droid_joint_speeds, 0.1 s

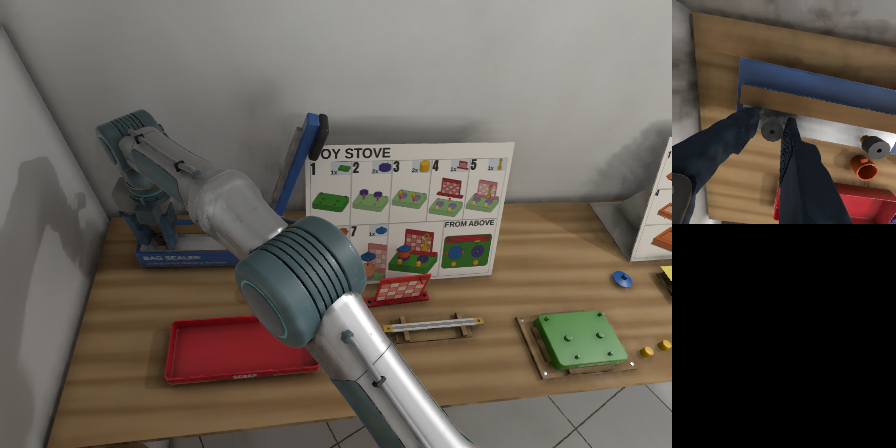R joints -5 54 50 1 76 -134, 757 71 83, 0 1 -100, -66 -75 -1, 31. Torso joints 56. Base. Camera 219 172 752, 43 -46 -78, -65 -76 9

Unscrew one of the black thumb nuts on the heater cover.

[-0.04, -0.02, 0.05, -0.03, -0.01, 2.06, 0.65, 0.000, 0.000, 0.000, 0.00]
